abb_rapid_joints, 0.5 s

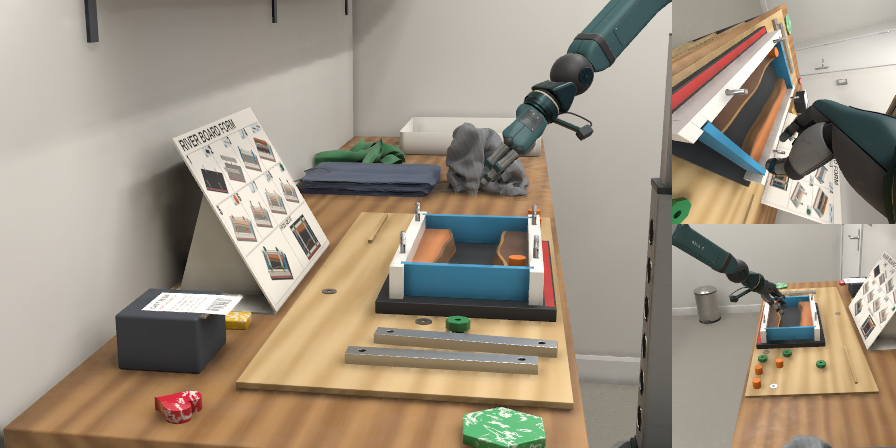R joints 51 20 110 -1 -50, 428 -483 154, -12 -59 -80, 97 -23 2, 20, tips 15 22 124, 15 71 126, 6 44 74. Torso joints 595. Base. Camera 2110 -439 462, -96 -18 -23, -18 98 -1
MoveAbsJ [51.2,19.6,110.2,-1.1,-50.3], vmax, fine, tool0;
g_MoveTo 20.2;
Set_thumb [15.1,22.4,124.3];
Set_index [15.0,71.2,125.5];
Set_middle [6.5,43.9,73.8];
Set_torso [594.6];
Set_base [0.0,0.0,0.0];

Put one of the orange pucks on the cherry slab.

MoveAbsJ [61.9,8.5,130.3,-13.6,-57.6], vmax, fine, tool0;
g_MoveTo 20.0;
Set_thumb [14.8,21.7,124.3];
Set_index [14.9,71.4,125.5];
Set_middle [6.4,44.0,74.0];
Set_base [-0.2,0.0,0.0];
